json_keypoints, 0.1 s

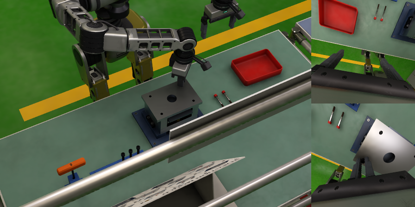R 455 5 1068, 0 0 -100, 60 -80 0, 12. L 370 224 1131, 0 0 -100, -11 -99 0, 110. Base. Camera 1295 -699 2374, -49 35 -80, 56 83 2
{"right": {"points": [455.5, 4.8, 1187.7, 445.5, 17.6, 1067.7, 464.6, -7.9, 1067.6]}, "left": {"points": [370.0, 223.7, 1251.4, 363.1, 159.2, 1131.5, 377.0, 288.2, 1131.4]}, "base": [0.0, 0.0, 0.000]}

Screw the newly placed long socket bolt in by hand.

{"right": {"points": [457.7, 4.6, 1187.8, 455.9, 14.7, 1067.8, 458.6, -5.1, 1067.8]}, "left": {"points": [370.7, 223.7, 1251.3, 363.7, 159.0, 1131.4, 377.6, 288.3, 1131.3]}}
